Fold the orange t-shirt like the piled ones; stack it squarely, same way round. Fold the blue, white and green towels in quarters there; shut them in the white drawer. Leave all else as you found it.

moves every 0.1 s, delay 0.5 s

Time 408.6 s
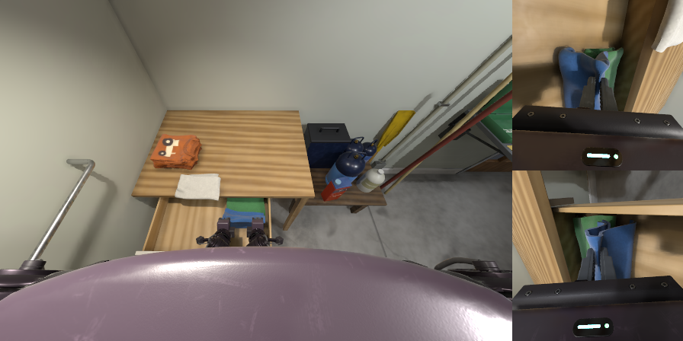C558 R501706308501574567500567426008e569623245 L467706308501574567500433574007e406614238 E500558

R501507489490500501500 L500507488490500500500
R501507488489500501500 L501507488490500500500
R501507488490500500500 L501507488490500500500
R500508488490500500500 L500507489490500500500
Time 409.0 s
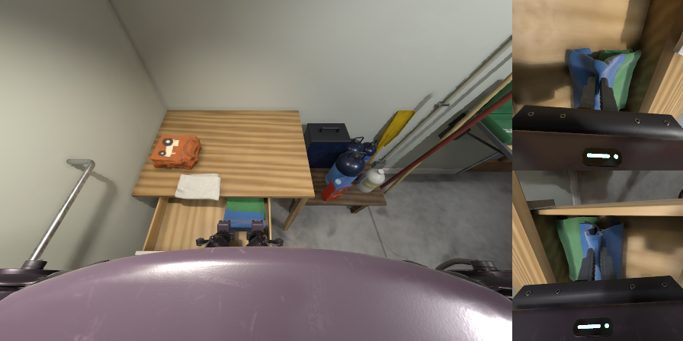C558 R501709302501583556500556417008e571623243 L467709303500583556500444583007e404613238 E500558

R500508489490500500500 L500508489490500500500
R501507490490500500500 L501508490490500500500
R501507490491500500500 L501508490490500500500
R500508490491500500500 L500508491491500501500
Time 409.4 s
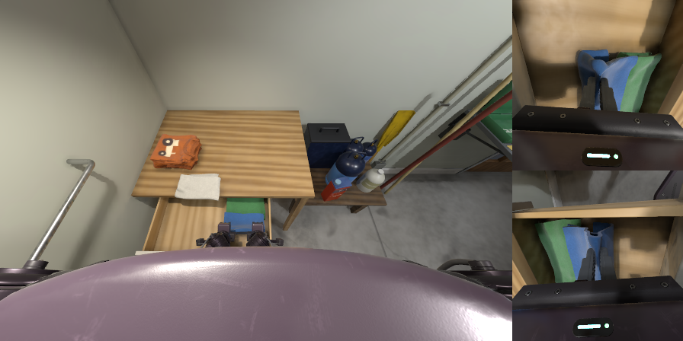C558 R501713298500590543500543410008e572623241 L467713297500590543500457590007e403612237 E500558

R500508491491500500500 L500508491492500501500
R501508492492500500500 L500508491492500500500
R501508492493500500500 L500507492492500500500
R501507493493500500500 L500507493493500500500
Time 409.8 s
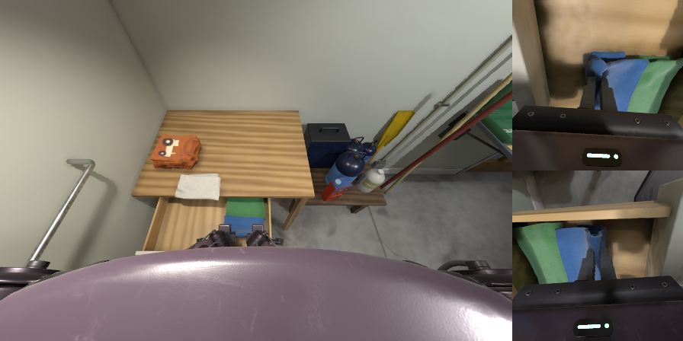C558 R502716293500596529500529404008e571623238 L467716293501596529500471596007e405613235 E500558

R500506493493500500500 L500507493494500500500
R501506493494500500500 L500506494495500500500
R501505494495500500500 L500505495495500500500
R500503496
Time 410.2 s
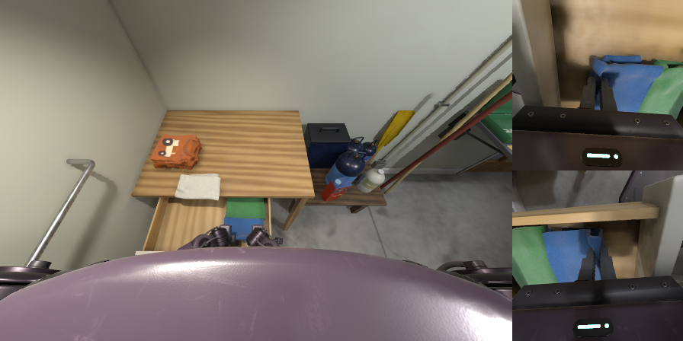C558 R501720290500598518500518402007e567624235 L467720290500599517500483599007e408615234 E500558

R501501498
L500500498
hold
R501500499499500500510 L501500499500500500510
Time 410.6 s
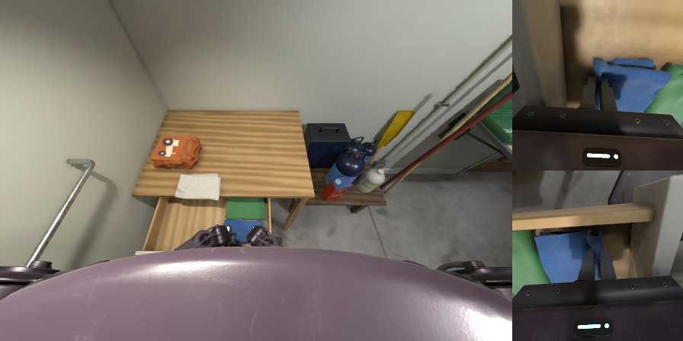C558 R501723287500600509500509400007e564624234 L467723287501600509500491600007e411617233 E500558

R501499499499500500508
R501498499500500500514 L500499499499500501515
R501498500 L500498499
R501497500 L500497499500500500500
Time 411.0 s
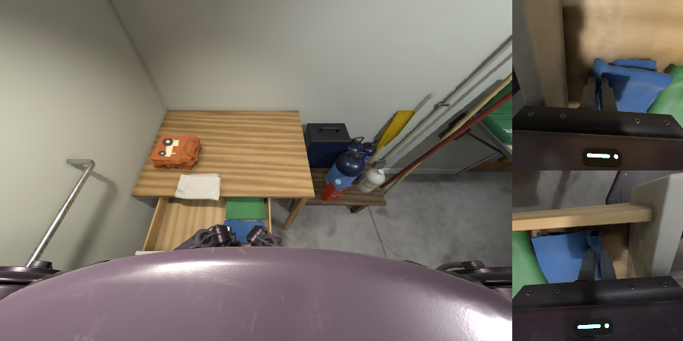C558 R501724287500600508500508400007e563624234 L467724287501600507500493600007e412617233 E500558

R500493499 L501493499
R500490498 L500490499
R500485499501500500500 L501485499501500500500
R500479500502501500508 L501480500502500500508
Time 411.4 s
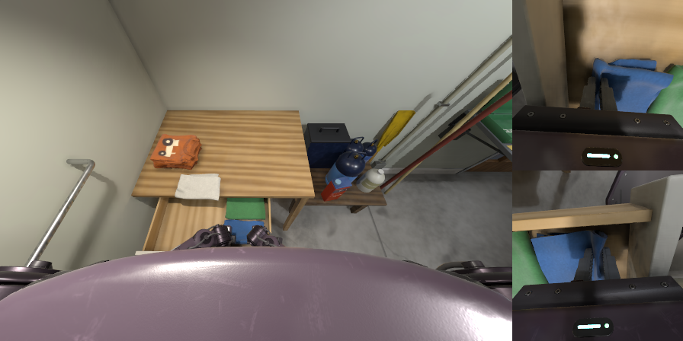C558 R502723287500600508500508400016e563624234 L467723287500600507500493600016e412617233 E500558

R500467502506502500500 L501467504505502500500
R500456505509503500504 L501456509509504500504
R502457508510505499500 L502457514510505500500
R503464511511507499504 L503464519511506499504
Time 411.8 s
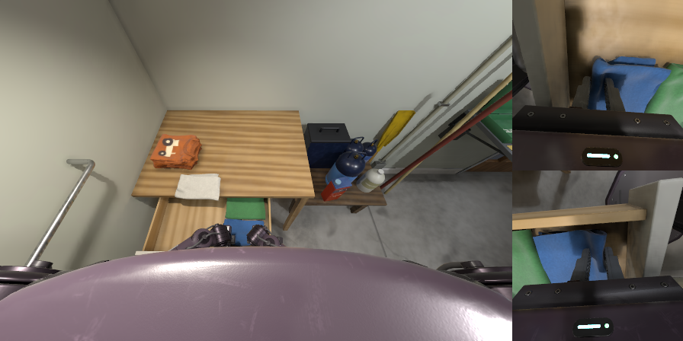C558 R502720286500600508500508400021e564624233 L466720286500600507500493600022e411616232 E500558

R505470514511508499500 L505470524512508499500
R506474516511510499503 L508473528511510499503
R507477517511511498500 L510476530511511498500
R509480517511511497500 L510480530511511498500
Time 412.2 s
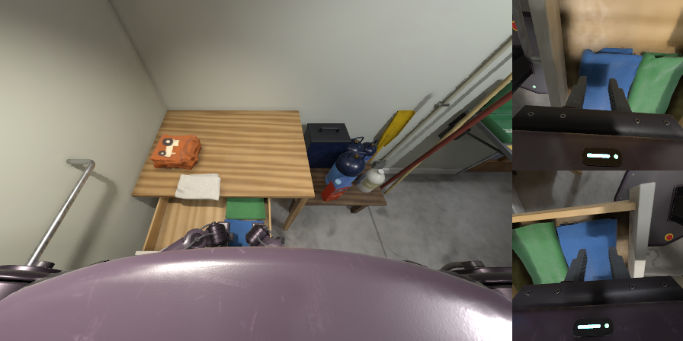C558 R501704288501598518496518402033e573622234 L467704290501598517504483598034e403612231 E500558

R508483517511510497500 L510483529511511497500
R507486516510510497503 L510486527510510497503
R507489515509509497500 L510489525509509497500
R506491513508508497500 L509490523508508497500
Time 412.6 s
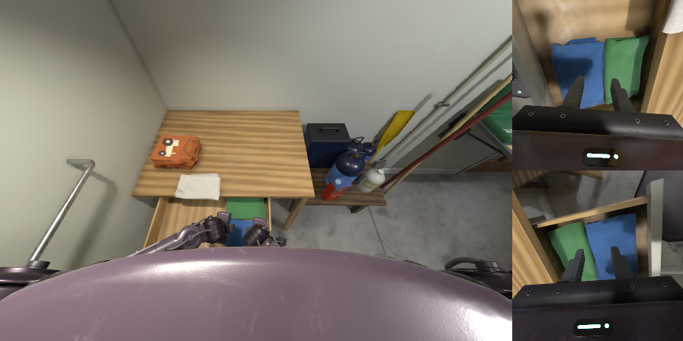C558 R503691295506594533483534407040e581620247 L469691301506594533516466593041e396607236 E500558

R504494507504505498500 L506494513505505498500
R501497502501502499500e500497505 L503498503
Re505498501 L501499499
hold
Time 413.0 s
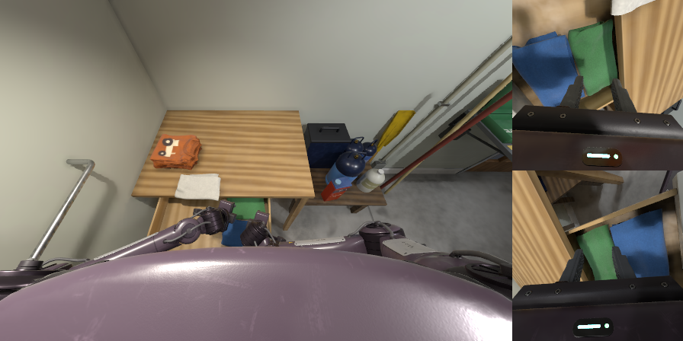C558 R507684303517586548470551419043e578613271 L474684315518586547530450581044e394605243 E500558

R502497503502502499500e503496504 L504498506502502499500
R504495509505506498500 L508495516505506497500
R505495509505506498500 L507494516505506498500
R502497504e500497504 L503496507503503499500
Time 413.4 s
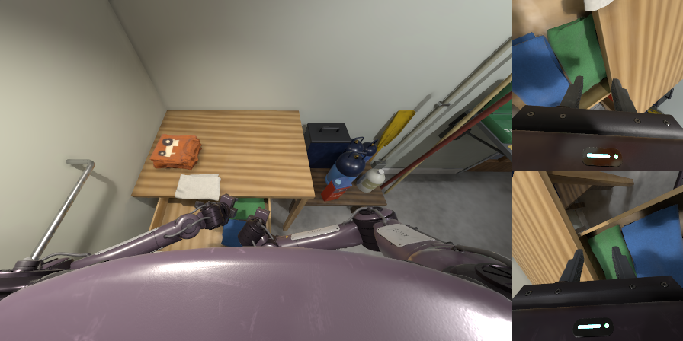C558 R508682305521584550467554423043e577610276 L476682319521584550533446577044e394604244 E500558

Re506500498
hold
R501499499501500500503e504500498 L502499500501500500503
R503497506503503498500e499498502 L506497510503503498500
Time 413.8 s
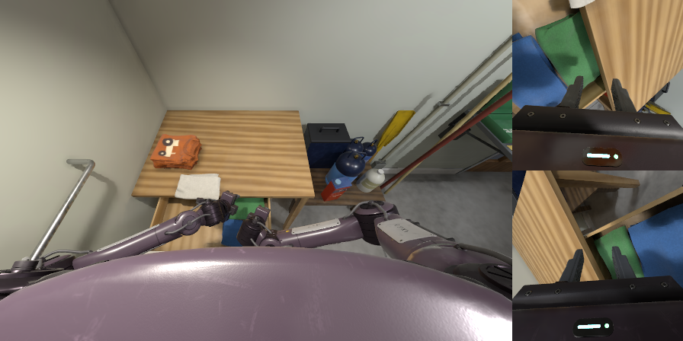C558 R509681308526581553464559428043e577608279 L477681324526581552535442573044e394605246 E500558

R505495512505507497500e493497507 L509495519505507497500
R505494513506508497500 L510495521506508497500
R505495512506507496500 L510495520506507496504
R505495511505507496500 L510495518506507496500
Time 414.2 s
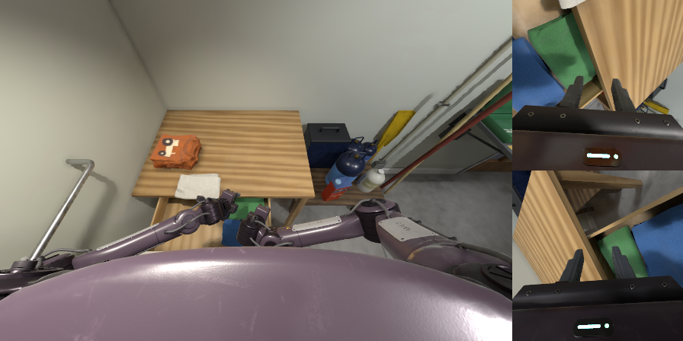C558 R509680309527580554464560429043e578607281 L478680325527580554536440571044e394604247 E500558

R506496510505507497500 L510495518505507497500
R505497510505507497500 L510497516505506497500
R505498510504506497500 L509497516505506496500
R504498510504505497500 L508498515504506497500
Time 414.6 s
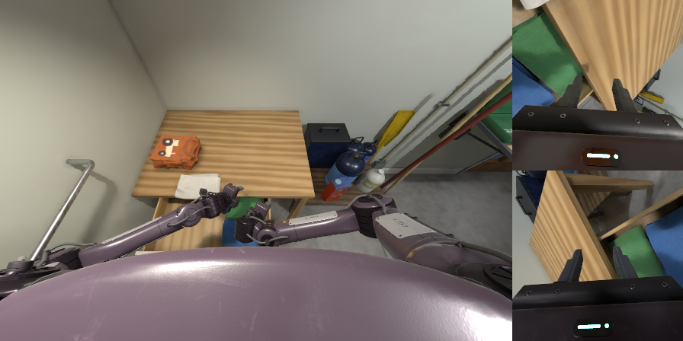C558 R511679314536574556460567437046e575606283 L481679332536575556540433563048e395605249 E500558

R504499508504505497500 L507498513503505498500
R503499504 L505499506502503498500
hold
hold
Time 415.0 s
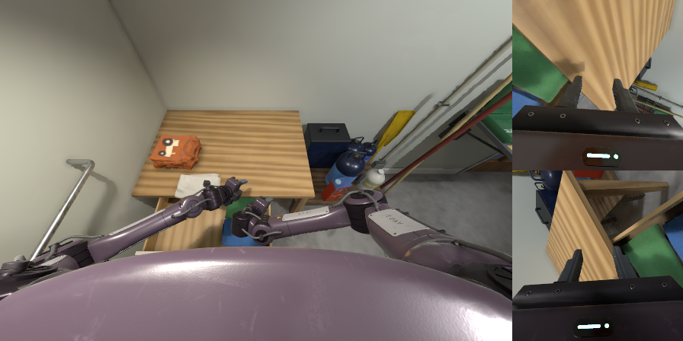C558 R513678319546568557458573447046e570605285 L485678341545568558542427553048e397606253 E500558

hold
B500500501
B501500507
B502499517
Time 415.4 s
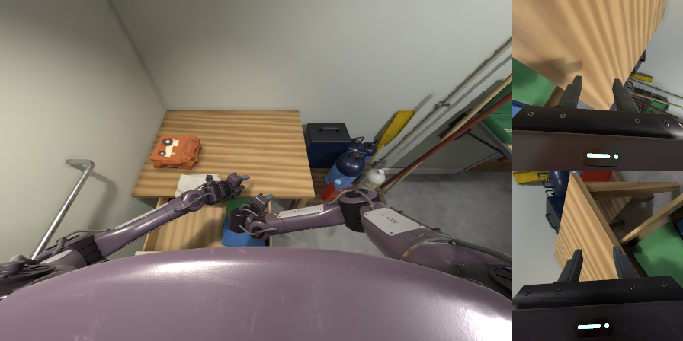C558 R514677322551564557458577452046e567605286 L488677345551564557542423548048e399606256 E500558

B503499529
B503499541
B504499550
B506498558
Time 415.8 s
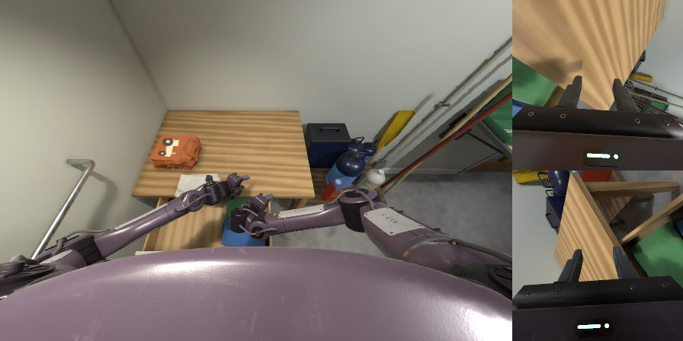C558 R514677322551564557458577452046e567605286 L488677345551564557542423548048e399606257 E500558

B507498566
B507498571
B507499573
B507499575
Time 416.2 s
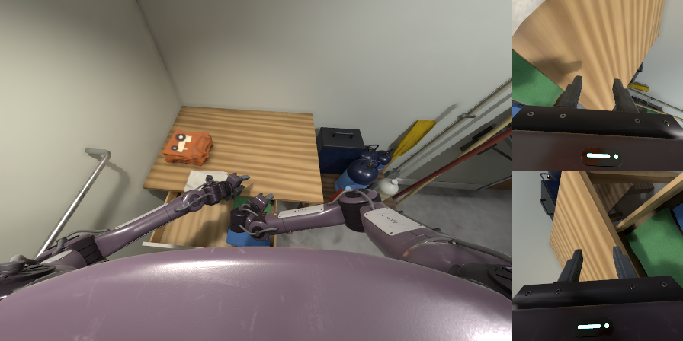C558 R514677322551564557458577452046e568605284 L487677345551564557542423548048e400606258 E500558

R500499498 B507498575
B506498573
B506499568
B506499562
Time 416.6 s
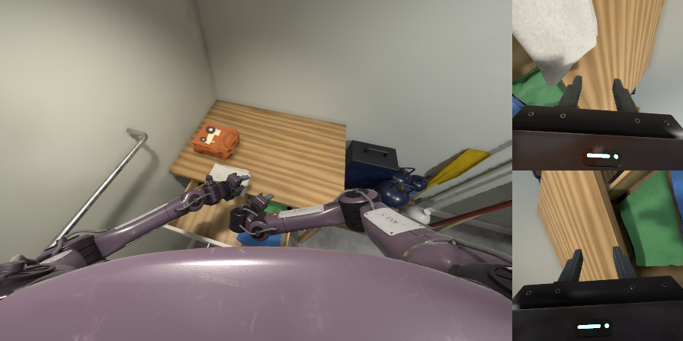C558 R514677322551564557458577452046e569605284 L488677345551564557542423548048e400606259 E500558

B505498555
B504498546
B503499536
B503500524
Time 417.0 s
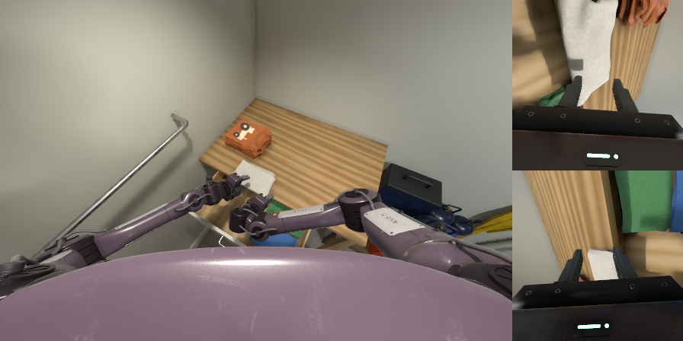C558 R514677321551564557458577452046e569605284 L488677345551564557542423548048e400606258 E500558

B502500513
hold
hold
hold
